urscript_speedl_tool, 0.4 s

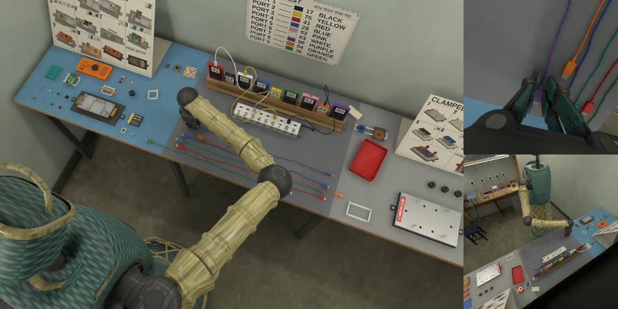R -161 1409 720, 0 100 2, -34 2 -94, 15. Base. Camera 2242, 0 93 38, 100 0 0

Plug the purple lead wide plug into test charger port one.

speedl(in_tool([0.043, -0.029, -0.126, 0.52, 0.09, -0.54]), a=5)
rq_move(254)
set_base([0.000, 0.000, 0.000])
